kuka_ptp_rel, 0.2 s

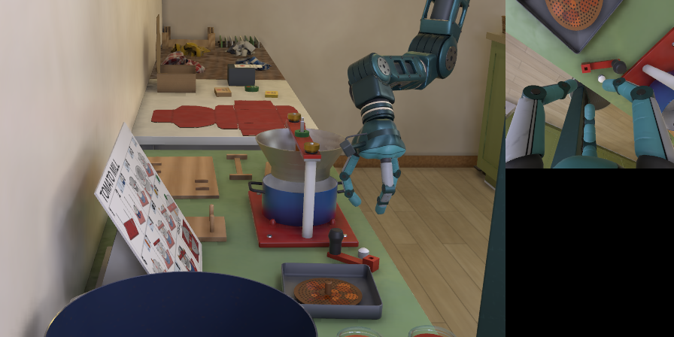R joints -82 17 79 32 -72 124, 85 441 898, 0 0 -100, 70 -71 0, 46, tips 0 -31 152, 27 16 152, -27 16 152. Torso joints 820. Base. Camera -389 1666 1356, 50 -82 -30, -85 -53 2

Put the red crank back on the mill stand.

PTP_REL {A1 -0.44, A2 2.83, A3 -12.44, A4 3.63, A5 4.53, A6 -10.39}
GRIP(47.0)
